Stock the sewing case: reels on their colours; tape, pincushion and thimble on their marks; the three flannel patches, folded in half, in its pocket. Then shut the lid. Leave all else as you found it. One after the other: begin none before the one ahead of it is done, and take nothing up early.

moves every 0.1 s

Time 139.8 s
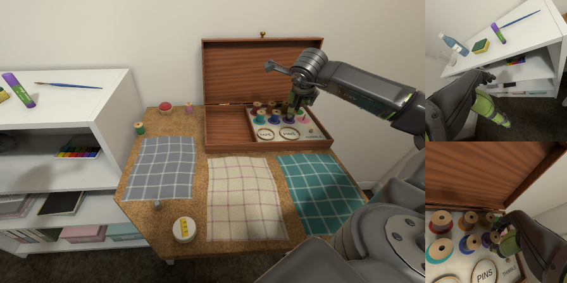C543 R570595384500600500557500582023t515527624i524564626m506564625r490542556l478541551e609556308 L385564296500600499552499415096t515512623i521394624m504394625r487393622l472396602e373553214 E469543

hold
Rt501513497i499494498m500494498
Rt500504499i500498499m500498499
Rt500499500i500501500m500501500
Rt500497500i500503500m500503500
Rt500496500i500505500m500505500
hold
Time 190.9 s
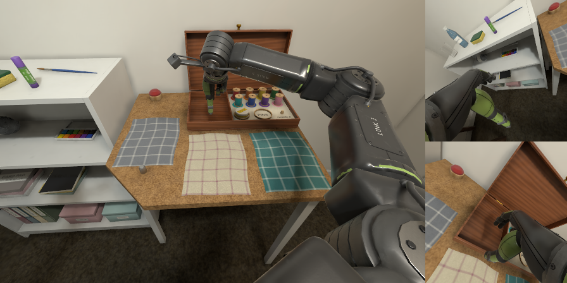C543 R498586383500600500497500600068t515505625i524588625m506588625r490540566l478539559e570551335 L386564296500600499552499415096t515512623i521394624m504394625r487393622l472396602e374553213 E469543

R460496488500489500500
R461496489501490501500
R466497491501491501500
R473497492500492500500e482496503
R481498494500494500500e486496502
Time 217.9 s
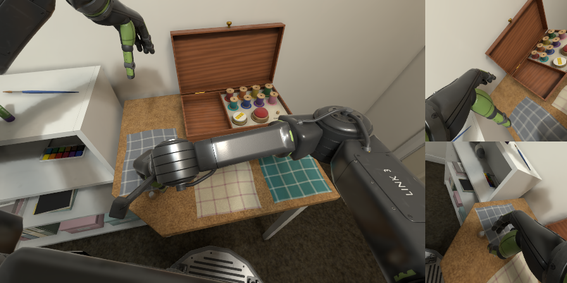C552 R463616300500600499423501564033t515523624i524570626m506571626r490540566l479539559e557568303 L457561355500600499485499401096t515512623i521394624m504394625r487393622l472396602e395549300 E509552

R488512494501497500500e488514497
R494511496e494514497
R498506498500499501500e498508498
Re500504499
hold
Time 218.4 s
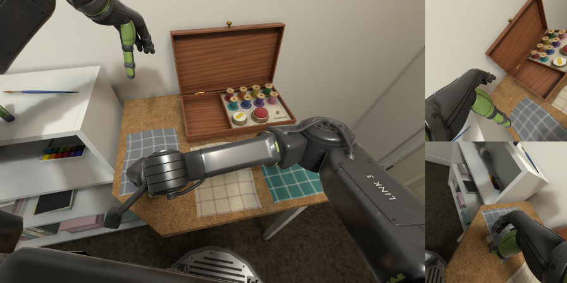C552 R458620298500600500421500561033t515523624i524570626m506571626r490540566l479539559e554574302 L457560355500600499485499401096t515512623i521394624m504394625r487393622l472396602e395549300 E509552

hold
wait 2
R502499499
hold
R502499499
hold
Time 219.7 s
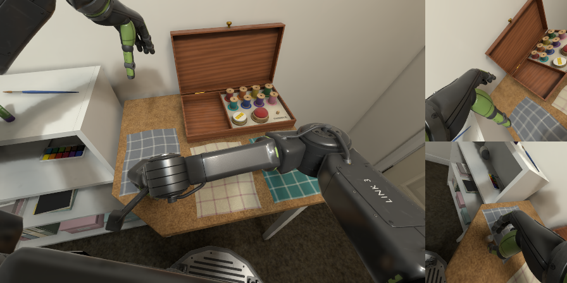C552 R459622298500600500422500562033t515523624i524570626m506571626r490540566l479539559e554577300 L457561355500600499485499401096t515512623i521394624m504394625r487393622l472396602e395549300 E509552

R500509499e499511496
R501509499e500506498
R501507499e500504499
R501505499e500503499
Re499502499
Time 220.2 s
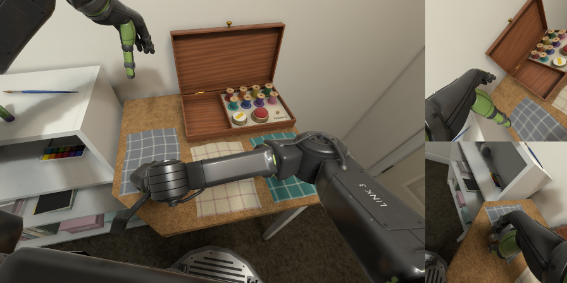C552 R459627298500600500422500562033t515523624i524570626m506571626r490540566l479539559e554581299 L457560355500600499485499401096t515512623i521394624m504394625r487393622l472396602e395549300 E509552

hold
hold
Rt500505500i500494500m500494500
hold
Rt500505500i500493499m500494499
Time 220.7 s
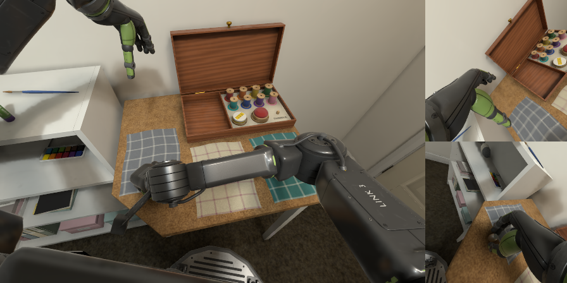C552 R459627298500600500422500562023t515527624i524565626m506566626r490540566l479539559e554581299 L457560355500600499485499401096t515512623i521394624m504394625r487393622l472396602e395549300 E509552

Rt500504500i500493499m500494499
Rt500504500m500494500
Rt500504500i500496500
Rt500504500m500495500
Rt500499500i500501500m500494500
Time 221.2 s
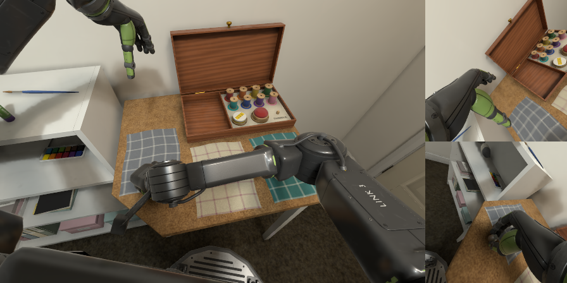C552 R459627298500600500422500562014t515530625i524559625m506559626r490540566l479539559e554581299 L457560355500600499485499401096t515512623i521394624m504394625r487393622l472396602e395549300 E509552

Rt500503499i500499500m500498499
Rt501509498i499497499m500498498r500500499l500500499
Rt501511497r500500497l501500497
Rt500507498
Rt500507498m500496498r500500497
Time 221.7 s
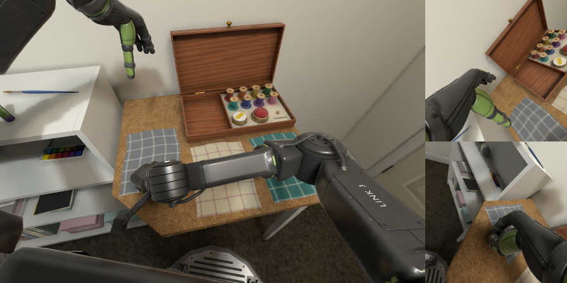C552 R459627298500600500422500562013t515532624i524559625m506559625r490540563l479539557e554581299 L457560355500600499485499401096t515512623i521394624m504394625r487393622l472396602e395549300 E509552

Rr500500497l500500498
Ri500496499l500500498
Rr500500497l500500498
Rl500501498
R501496499t501508498i499496499r500501498
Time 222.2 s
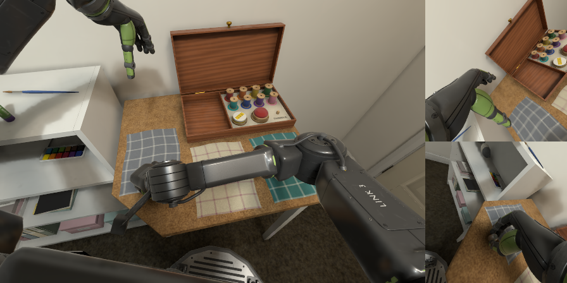C552 R459627298500600500422500562013t515532624i524559625m507559625r491540559l479540554e554581299 L457560355500600499485499401096t515512623i521394624m504394625r487393622l472396602e395549300 E509552

R501489499r500501498l500501498
R501480499
R501471499r499501498l500501498
R507471505500502500500
R518477513500504500500t501509498r499501499l500501499
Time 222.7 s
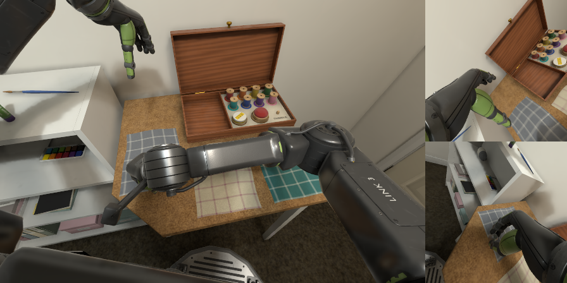C552 R461615300500600500423500564013t515532624i524559625m507559625r490541557l478541551e555575301 L457560355500600499485499401096t515512623i521394624m504394625r487393622l472396602e395549300 E509552

R528485520500506500500r500502499e525495501
R534491524500507500500i499495498m499495498
R537494526500508500500
R537495528500509500500
R537496528500509500500t501510497
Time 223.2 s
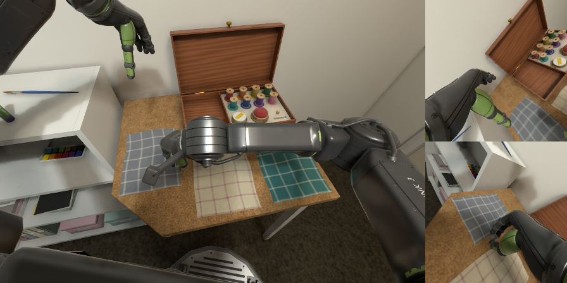C552 R477612312500600500432500573012t515532624i524559625m506558625r490543556l478542551e571572300 L457560355500600499485499401096t515512623i521394624m504394625r487393622l472396602e395549300 E509552

R537496527500508499500
R537495527500508499500
R538495528500509500500
R538495528500508500500
R537495527500508500500e524499490
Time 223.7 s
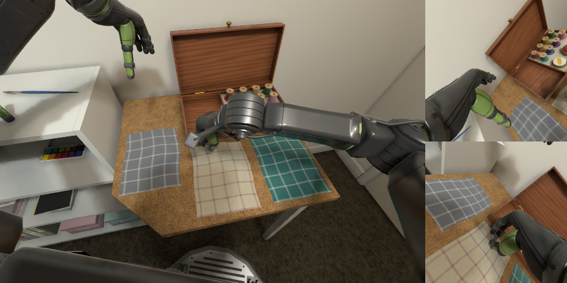C552 R499609330500600500446500584012t515532624i524559625m506559625r490543556l478542551e587569296 L457560355500600499485499401096t515512623i521394624m504394625r487393622l472396602e395549300 E509552

R537495527500509500500
R537496527500509500500
R537495528501508500500
R537496527501508500500
R537496527500509500500
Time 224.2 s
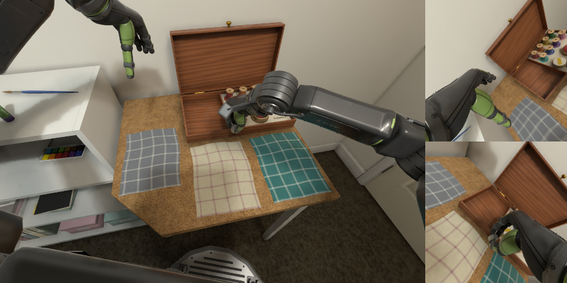C552 R517608344500600500458500591012t515532624i524559625m506559625r490543556l478542551e598568291 L457560355500600499485499401096t515512623i521394624m504394625r487393622l472396602e395549300 E509552

R537496527500509500500
R538496527500509500500
R538497527500510500500
R538498527501510500500
R537499527501510500500
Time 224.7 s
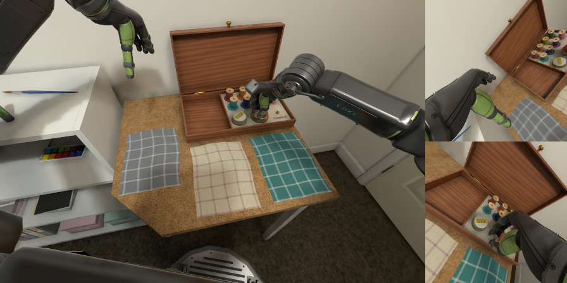C552 R539607361500600500477500597012t515532624i524559625m506559625r490543556l478542551e604566287 L457560355500600499485499401096t515512623i521394624m504394625r487393622l472396602e395549300 E509552

R538499527501511500500
R537499527500511499500
R536500527500511499500
R535501526501510500500
R529506520501508500500
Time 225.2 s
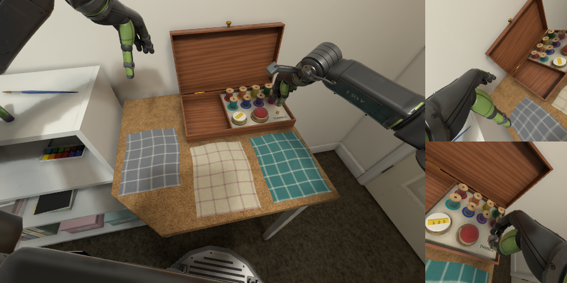C552 R559608376500600500497500600012t515532624i524559625m506559625r490543556l478542551e603564288 L457560355500600499485499401096t515512623i521394624m504394625r487393622l472396602e395549300 E509552

R519515512500505500500
R509520505500503500500
R503519501
R500512500t500509498m500496499
hold
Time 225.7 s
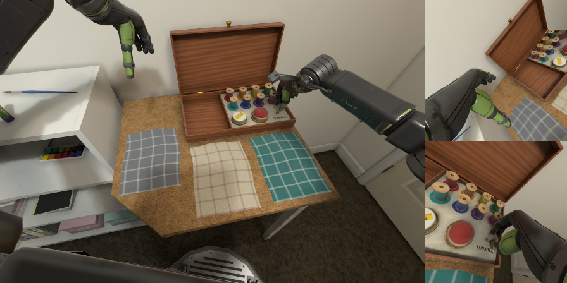C552 R563616379500600499501501600012t515532624i524559625m506559625r490543556l478542551e602568288 L457560355500600499485499401096t515512623i521394624m504394625r487393622l472396602e395549300 E509552

hold
hold
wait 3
R500501498
R500503498501499500500
R501504498
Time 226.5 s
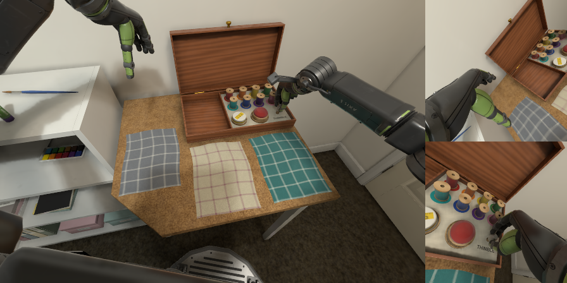C552 R562617379500600500500500600012t514532624i524559625m506559626r490543556l478542551e602569288 L457560355500600499485499401096t515512623i521394624m504394625r487393622l472396602e395549300 E509552

R501504498
R500504499
R500504499
R500504499
R500504499
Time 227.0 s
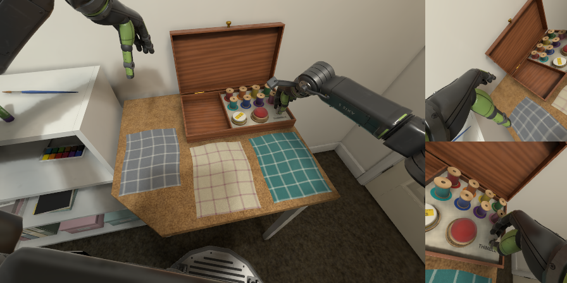C552 R563620378500600500500500600012t514532624i524559625m506559626r490543556l478542551e602570287 L457560355500600499485499401096t515512623i521394624m504394625r487393622l472396602e395549300 E509552

R500504499
R500504499
hold
hold
R500499499
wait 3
R501499499
hold
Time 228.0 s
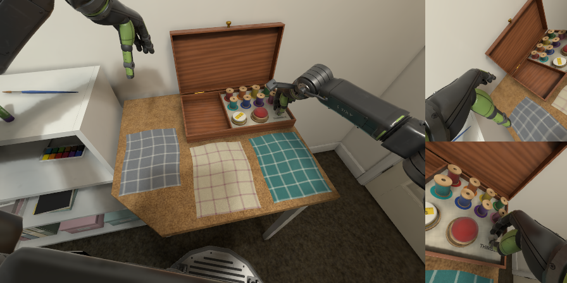C552 R562622379500600500500500600012t514532624i524559625m506559626r490543556l478542551e602570287 L457560355500600499485499401096t515512623i521394624m504394625r487393622l472396602e395549300 E509552

Rt501505499i499497500m500498499
Rt500501500i500499500m500499500
Rt500498500i500502500m500502500
Rt500496500i500504500m500504500
Rt500495500i500507500m500508500r500499502l500499501
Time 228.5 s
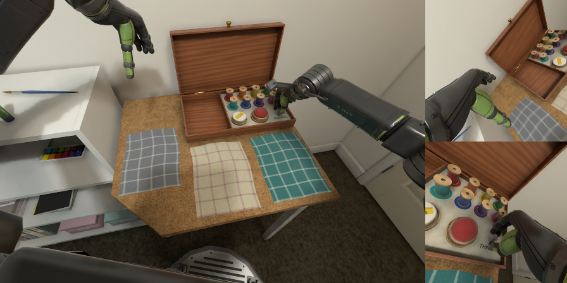C552 R563622379500600500500500600018t514528625i524562625m506562626r490543556l478541551e602570287 L457560355500600499485499401096t515512623i521394624m504394625r487393622l472396602e395549300 E509552

Rt501497500m500506500r500498504l500499504
Rt501499500r500499503l500499503
Rr500499506l501499505
Rt500501500
Rr500500504l500500503
